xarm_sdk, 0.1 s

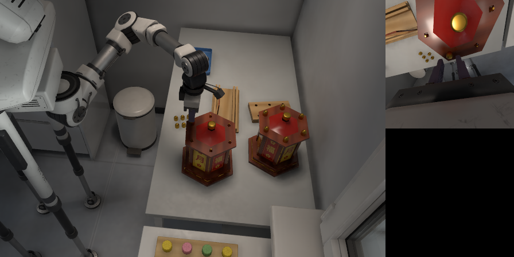R 658 -36 232, 0 0 -100, -22 -98 0, 30. Base. Camera 564 -792 1102, 8 62 -78, 100 -9 3
arm.set_servo_cartesian([658.3, -36.4, 232.0, 179.9, 0.1, -12.4])
arm.set_gripper_position(229)
base.move(0.0, 0.0, 0.0)

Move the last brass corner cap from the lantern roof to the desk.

arm.set_servo_cartesian([658.2, -35.8, 225.6, 179.8, 0.0, -12.4])
